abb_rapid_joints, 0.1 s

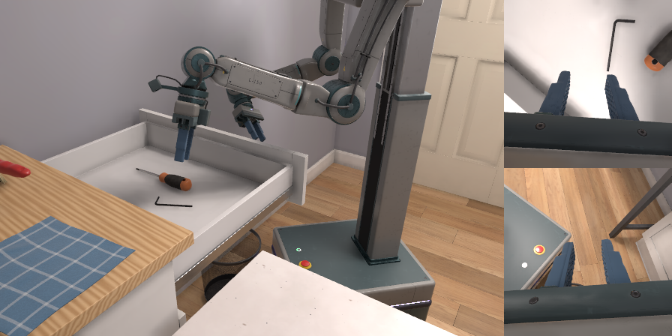R joints -5 4 81 57 -97 -141, 345 -105 733, -25 80 -55, 75 52 41, 30. L joints 18 7 92 -10 -96 -20, 612 346 898, 24 28 -93, -24 -91 -34, 40. Torso joints 866. Camera 610 1221 1312, -16 -87 -46, -98 18 1
T_ROB_R: MoveAbsJ [-5.4,3.7,81.0,57.1,-96.6,-141.1], vmax, fine, tool0;
T_ROB_R: g_MoveTo 30.2;
T_ROB_L: MoveAbsJ [18.1,6.5,92.4,-9.9,-95.7,-19.6], vmax, fine, tool0;
T_ROB_L: g_MoveTo 39.9;
Set_torso [866.5];

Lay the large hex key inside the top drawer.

T_ROB_L: MoveAbsJ [19.4,6.8,95.1,-9.8,-99.9,-20.5], vmax, fine, tool0;
